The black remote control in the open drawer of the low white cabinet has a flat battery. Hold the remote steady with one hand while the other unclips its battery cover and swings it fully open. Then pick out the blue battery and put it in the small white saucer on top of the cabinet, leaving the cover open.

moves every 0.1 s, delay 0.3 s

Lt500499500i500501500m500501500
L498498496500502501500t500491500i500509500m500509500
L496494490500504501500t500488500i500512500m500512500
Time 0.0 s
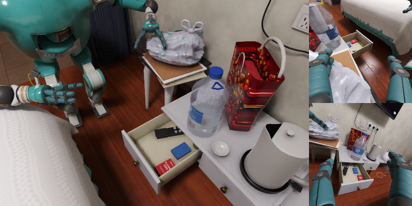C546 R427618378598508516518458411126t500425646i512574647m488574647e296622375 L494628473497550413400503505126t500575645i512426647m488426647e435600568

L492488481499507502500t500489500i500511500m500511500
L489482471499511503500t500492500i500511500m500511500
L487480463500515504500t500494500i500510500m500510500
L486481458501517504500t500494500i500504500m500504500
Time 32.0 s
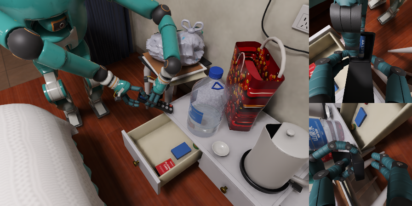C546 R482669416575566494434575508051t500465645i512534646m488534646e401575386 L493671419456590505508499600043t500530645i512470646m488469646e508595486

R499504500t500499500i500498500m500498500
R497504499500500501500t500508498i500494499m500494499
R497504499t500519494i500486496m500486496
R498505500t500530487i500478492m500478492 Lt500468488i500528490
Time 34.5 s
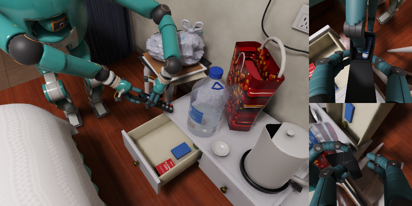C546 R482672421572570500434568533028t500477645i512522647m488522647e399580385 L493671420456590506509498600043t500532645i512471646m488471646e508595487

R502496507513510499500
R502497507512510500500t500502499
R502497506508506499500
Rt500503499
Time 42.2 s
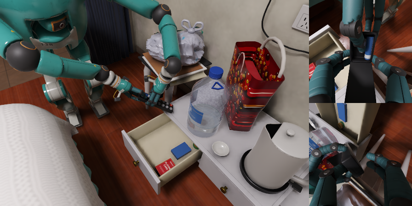C546 R482671423573568503440562552028t500477645i512522647m488522647e396584383 L494671420456590506509498600043t500532645i512471646m488471646e508595487

Li500524493
Rt500502500
hold
hold
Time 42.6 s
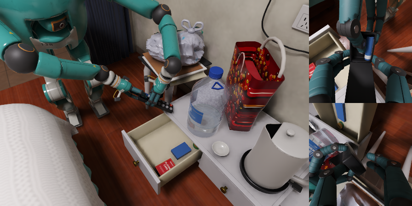C546 R483670423574567505442559556028t500477646i512522647m488522647e394585382 L494671420456590505509498600043t500532645i512471646m488471646e508595487

R500500503
R499500500t500502499
R499500497
R499500496501501501500
R500499498505505503500
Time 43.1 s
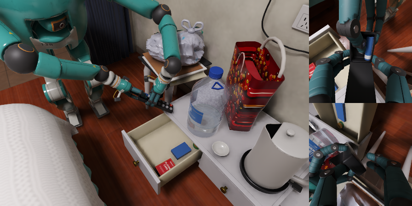C546 R483670423574567505442559556028t500477646i512522647m488522647e394586382 L493671420456590505509498600043t500532645i512471646m488471646e508595487

R501497501508510505500
R501497502509512506500
R501497502510513507500t500499500
R502496502511513507500
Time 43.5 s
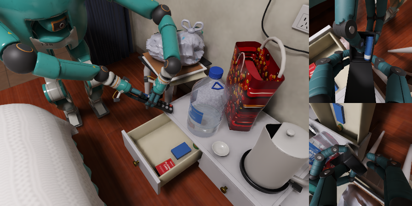C546 R482670422572569505444555562026t500478645i512522647m488522647e394585381 L493671419456590505508499600043t500531645i512471646m488471646e508595486

R503496502510513507500
R503497502510513507500
R503497502510512507500
R503497501510512506500
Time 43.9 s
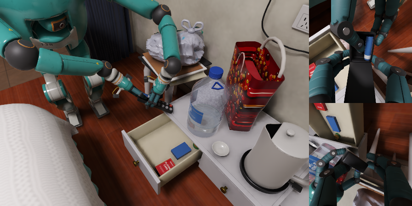C546 R483669423566575503453538580027t500478645i512522647m488522647e396583382 L493671419456590505508499600043t500531645i512471646m488471646e508595486

R503497501510513506500
R502497501510513507500
R503497501510511506500
R502498500506507504500
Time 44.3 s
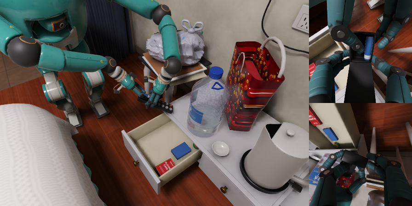C546 R484668423559581503467521592027t500478645i512522647m488522647e398581384 L493671419456590505508499600043t500531645i512471646m488471646e508595486

hold
hold
hold
R500500503
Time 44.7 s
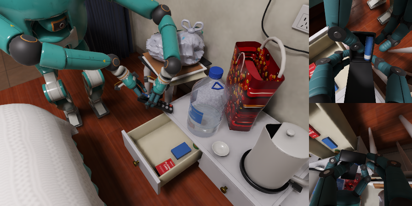C546 R485667424553585505479508597027t500478645i512522647m488522647e399580385 L493671419456590505508499600043t500531645i512471646m488471646e508595486

R501500505
R501499507503501499500
R502498507506503499500t500501500
R502497504509505499500t500502500
R502496502511505499500t500504500
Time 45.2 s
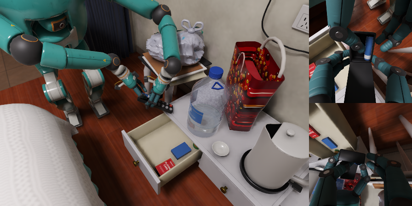C546 R485667425553585504479508597028t500477645i512522647m488522647e399581386 L493671419456590505508499600043t500531645i512471646m488471646e508595486

R502496501512506499500
R502497501512506499500t500506499
R501498501508503499500
Rt500507499
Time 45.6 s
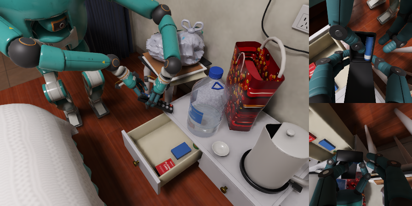C546 R485666426554583511485497599031t500474646i512522647m488522647e397583384 L493671420456590505508499600043t500531645i512471646m488471646e508595487

Rt500507498
hold
R501499503t500507498
R501499505
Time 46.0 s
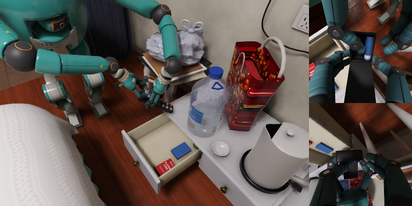C546 R486665425556581516491486599029t500476646i512522647m488522647e395584382 L493671420456590505509498600043t500531645i512471646m488471646e508595486

R500499507
R500498508t500507498
hold
R501497507t500508497
R502497506t500509497
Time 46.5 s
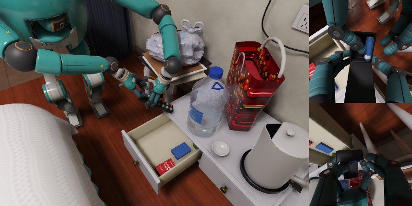C546 R486665426556581516491487599029t500476646i512522647m488522647e395584382 L493671420456590505509498600043t500532645i512471646m488471646e508595487

R502496505t500510497
R502496505
Rt500511497
hold
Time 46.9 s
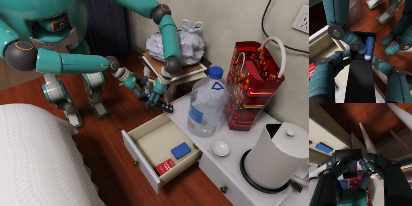C546 R486665426556581516491487599030t500475646i512522647m488522647e395584383 L493671420456590505509498600043t500532645i512471646m488471646e508595487

hold
Rt500506498
R499500503
R500498500t500505499e502495500
R501496497t500504499
R501498494498499500500 Lt500465485i500525492m500525492
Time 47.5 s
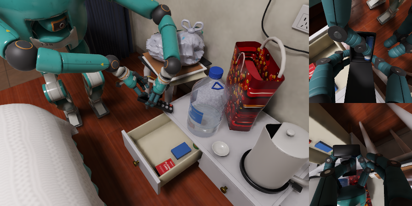C546 R487663426556581516491487599025t500480645i512522647m488522647e396584383 L493672420456590505509498600043t500531645i512471646m488471646e508595487

R499502491495497501500t500501500
R497506493491495501500t500496501
R495508497487493501500t500494501
R495509500486493501500t500495501
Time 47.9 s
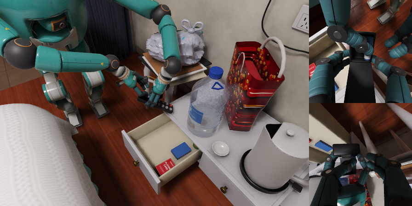C546 R487662425556581516490487599021t500483644i512522647m488522647e396582382 L493671419456590505508499600043t500531645i512471646m488471646e508595486

R496508501486493501500
R496507501486493501500
R497505501488494501500
R499503503493496501500
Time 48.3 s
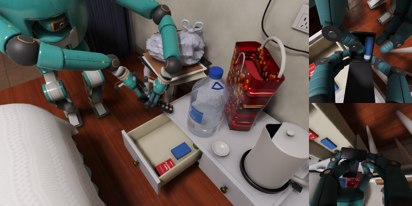C546 R485666423554584507481504598026t500479645i512522647m488522647e398580384 L493671419456590505508499600043t500531645i512470646m488470646e508595486

R501501506
R501500507
R501499508501501500500
R502497507506503499500
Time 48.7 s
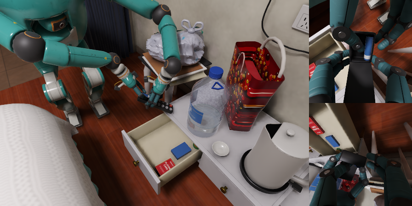C546 R484668424552585498472519594027t500478645i512522647m488522647e401579388 L493671419456590505508499600043t500531645i512470646m488470646e508595486

R502496506510505499500
R503495505512506499500t500504499
R503495504512505499500t500505499
R502496503508503499500t500507499
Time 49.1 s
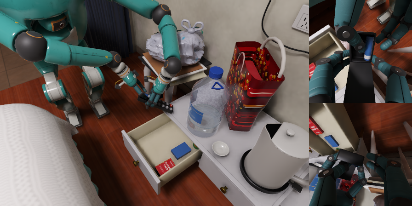C546 R484668426552585499475517595031t500474646i512522647m488522647e401580389 L493671420456590505509498600043t500531645i512471646m488470646e508595487

R501497504504501499500t500508499
R501498504
Rt500509498
R501498504502499499500
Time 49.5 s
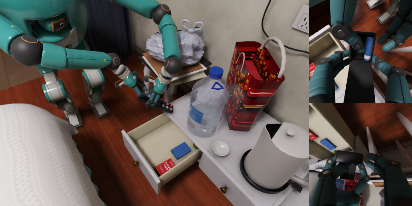C546 R485666426553585506482504598031t500473646i512522647m488522647e399582386 L494671420456590505509499600043t500531645i512471646m488471646e508595487

R502497505506501499500t500509497
R503496505510504499500t500510497
R503495505511505499500
R503494505511505498500t500510497
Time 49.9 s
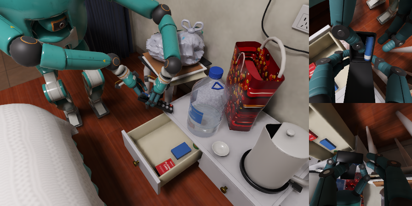C546 R485666426554584507483502598030t500475647i512522647m488522647e398582386 L494671420456590505509498600043t500531645i512471646m488471646e508595487

R502495505508503498500
Rt500511497
hold
R500500505t500510497
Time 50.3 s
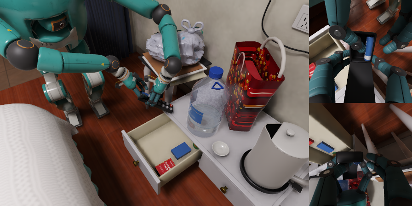C546 R486665426555582514491489599029t500475646i512522647m488522647e396584383 L494671420456590505509498600043t500531645i512471646m488471646e508595487

Rm500491500
Rm500485498
Rm500485498
Rm500489498
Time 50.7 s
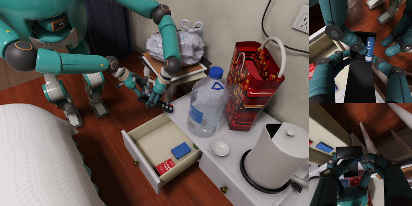C546 R486664426556581516491487599027t500478646i512522647m488522647e395584382 L493672420456590505509498600043t500531645i512471646m488471646e508595487

hold
hold
hold
hold
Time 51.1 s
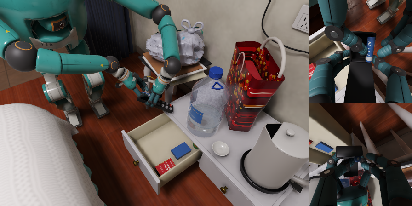C546 R486664426556581516491487599019t500478645i512522647m488507645e395584383 L493672420456590505509498600043t500531645i512471646m488471646e508595487

hold
hold
R499502505497497501500
R498503505493495501500e508493507
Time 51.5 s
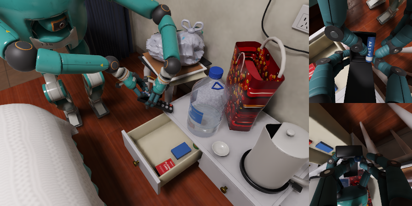C546 R486664426556581516491487599017t500479645i512522647m488504644e395584383 L493672420456590505509498600043t500531645i512471646m488471646e508595487

R497504505491494501500
R497504505491495501500
R497504504495497501500
hold
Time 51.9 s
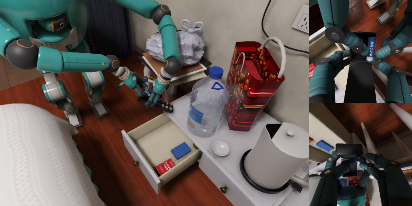C546 R486664426556582513488493599016t500480645i512522647m488504644e397582384 L493672420456590505509499600043t500531645i512471646m488471646e508595487

R498502504
hold
hold
R498502503497497501500
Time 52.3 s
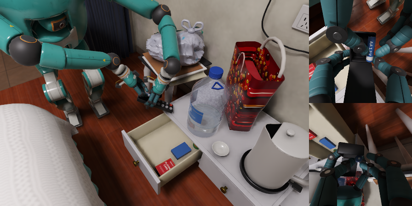C546 R486665426555583508483502599016t500480645i512522647m488504644e399581385 L493672420456590505509499600043t500531645i512471646m488471646e508595487

R498503502493495501500
R498503502491494501500
R498502502491495501500
R498501503494497501500
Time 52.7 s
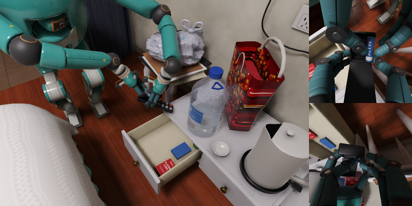C546 R486665425554584507482504598016t500480645i512522647m488504644e399580386 L493672420456590505509498600043t500531645i512471646m488471646e508595487

hold
hold
R499501503500499500500
R499502503
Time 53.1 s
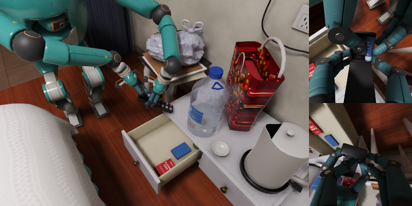C546 R485666425553585499476516596016t500480645i512522647m488504644e401579388 L493672420456590505509499600043t500531645i512471646m488471646e508595487

R498502503500499501500
R498501503
hold
R499501503
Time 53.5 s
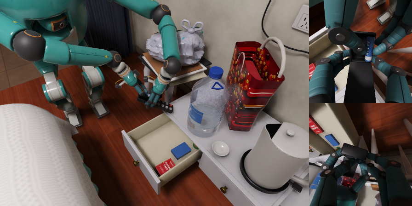C546 R485666425553585499475517595015t500480645i512522647m488504644e401579389 L493672420456590505508498600043t500531645i512471646m488471646e508595487

Rm500496498
Rm500494497
Rm500493497
Rm500493497
Rm500493496
hold
Rm500494497
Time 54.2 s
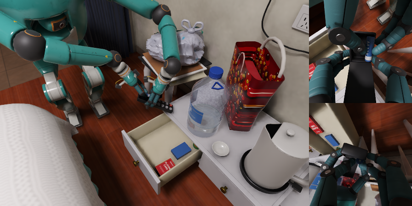C546 R485666425552585499474517595014t500480645i512522647m488501643e402578389 L493672420456590505508499600043t500531645i512471646m488471646e508595487

hold
Rm500495497
hold
hold
Rt500505499
hold
R499501502
R499502501
R499502500m500496498
R499502499
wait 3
Rt500501500m500503502
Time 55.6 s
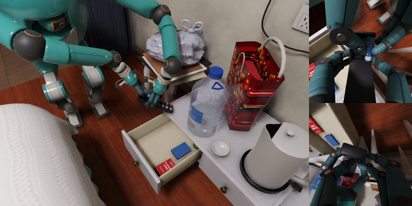C546 R485666424552585499474517595015t500479645i512522647m488501643e402578388 L493672419456590505508499600043t500531645i512471646m488471646e508595486

Rt500501500m500504502
Rt500501500m500504502
Rt500501500m500504502
hold
hold
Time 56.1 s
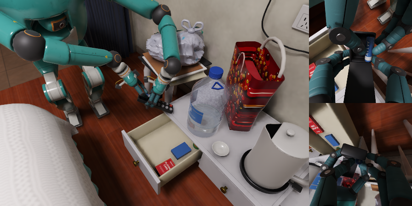C546 R485666424552585499474517595017t500478646i512522647m488503644e401578388 L493672419456590505508499600043t500531645i512471646m488471646e508595486

Rm500501501
Rm500499500
Rm500498500
Rm500498500
Rm500498500
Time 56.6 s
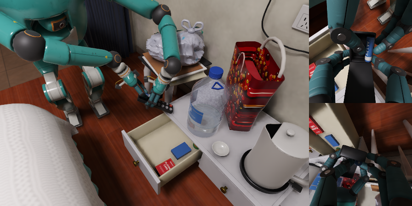C546 R485666424552585499474517595018t500477646i512522647m488504645e401578388 L493671419456590505508499600043t500531645i512471646m488471646e508595486

hold
Rt500502499m500499499
R499501500
Rm500501499
hold
Rm500502500
hold
Rm500501501
hold
Rm500499501
Rm500494497
Rm500493496
Rm500494497
Rm500496498
Rm500497499
hold
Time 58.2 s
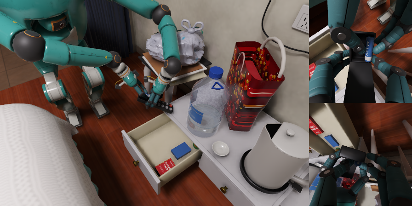C546 R485666424552585499474517595018t500476646i512522647m488502644e401579388 L493671419456590505508499600043t500531645i512471646m488470646e508595486

Rm500498499
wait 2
Lt500465486i500526491
Rm500498499
Rm500499499
hold
Rm500499500
hold
R500500500
R501499500
hold
R501498499
R501497499
R501497498m501499499
R501496498m501499499
R501495497m501498499
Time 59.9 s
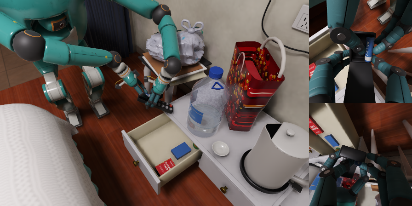C546 R485666424552585499474517595018t500477646i512522647m488503645e401578388 L493671419456590505508499600043t500531645i512471646m488470646e508595486

R501495497m500493497
R501495497
R500495497
hold
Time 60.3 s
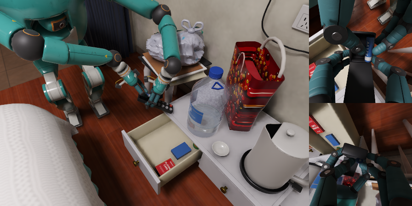C546 R486664423552585499474516595016t500479645i512522647m488503644e401577388 L493671419456590505508499600043t500531645i512471646m488470646e508595486

R500499499m500499499
hold
hold
Ri500505500m500507503
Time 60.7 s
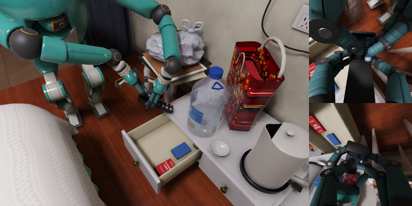C546 R486662422552585499474516595014t500479645i512523647m488497642e401576387 L493671419456590505508499600043t500531645i512470646m488470646e508595486

Rm500508504
Ri500505500m500508504
Rm500507503
Rm500506502
Rm500506501
hold
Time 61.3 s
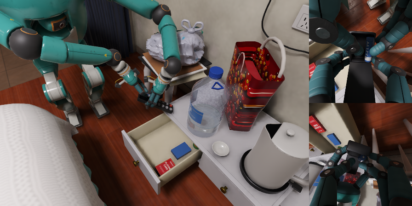C546 R486662422552585499474517595019t500479645i512528647m488503644e401576387 L493671419456590505508499600043t500531645i512471646m488470646e508595486

hold
hold
R500501502503502499500
R501503503507503499500
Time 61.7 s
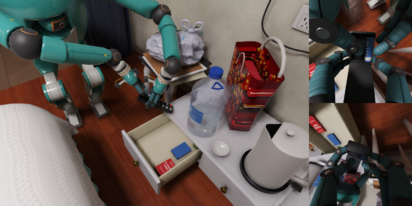C546 R486662422552585499474517595023t500479645i512529647m488510646e401576387 L493671419456590505508499600043t500531645i512471646m488470646e508595486

R500505503508504499500
R499506501508505500500
R499505501507504500500
R498505500506503499500
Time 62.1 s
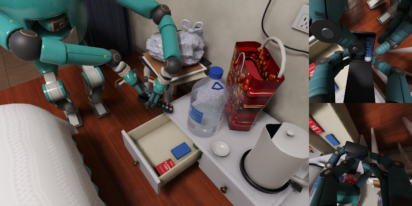C546 R486663423553585502476512596024t500479645i512529647m488511646e400577386 L493671419456590505508499600043t500531645i512471646m488470646e508595486

R498504501
R499502502
R500501502501500500500
R500500502
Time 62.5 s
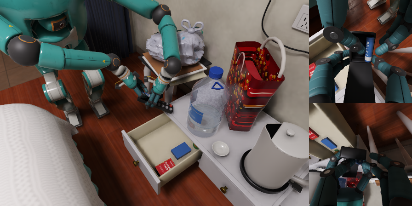C546 R485665424554584508482502598024t500479645i512529647m488511646e398581384 L493671419456590505508499600043t500531645i512471646m488470646e508595486

R500500502
hold
hold
hold
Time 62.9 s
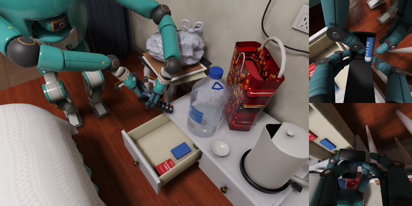C546 R485666424554584509483500599024t500479645i512529647m488511646e397582384 L493671419456590505508499600043t500531645i512471646m488470646e508595486

Rm500484492
hold
Rm500486492
Rm500488491
Rm500485489
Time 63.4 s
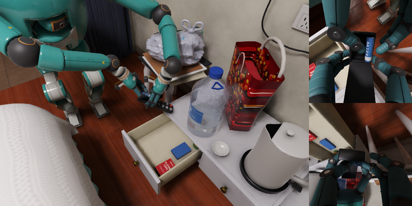C546 R485666424554584509483501599023t500478645i512529647m488508645e398582384 L493671419456590505508499600043t500531645i512471646m488470646e508595486

Rm500482487
Rm500482487
Rm500482487
Rm500483487
